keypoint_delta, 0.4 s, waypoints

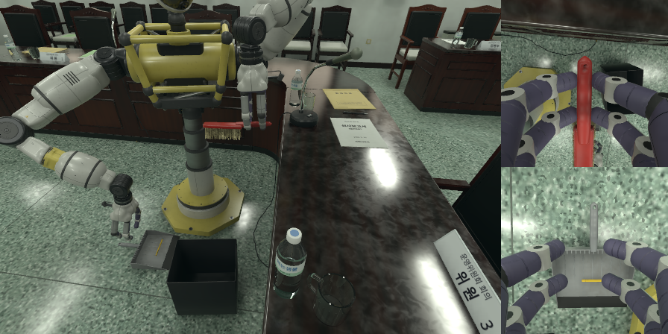R -676 1137 956, -18 98 2, 4 -1 100, 55, tips 29 -40 234, 29 40 234, -29 40 234, -29 -40 234. L 24 477 959, 8 100 0, -7 0 -100, 15, tips 30 20 234, 29 -21 234, -29 -21 234, -29 20 234. Camera 1359, 0 59 81, 100 -1 0

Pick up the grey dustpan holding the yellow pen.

R462583526503499502503501493t500501500i500500500m500501500r500499500 L501499500499501515497501485t500481491i500527488m500527488r500474488
